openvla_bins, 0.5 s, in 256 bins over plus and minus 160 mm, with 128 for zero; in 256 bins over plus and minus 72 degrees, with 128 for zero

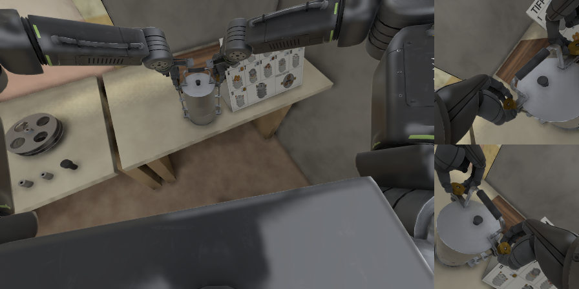R 8 -246 588, 1 47 88, -37 -82 44, 18, tips 11 25 104, 21 54 105, 6 56 105, -8 34 53, -18 33 48. L -149 -229 578, 0 46 89, 13 88 -46, 18, tips 13 -24 104, 20 -55 105, 4 -54 105, -8 -34 53, -17 -33 47. Base. Camera 616, 0 -46 -89

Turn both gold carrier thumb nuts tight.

127 128 127 129 154 177 8 129 130 127 128 127 128 128 127 127 128 128 126 128 128 126 127 128 128 129 154 177 8 128 128 128 128 129 128 128 128 128 128 128 125 128 128 126 128 128 128
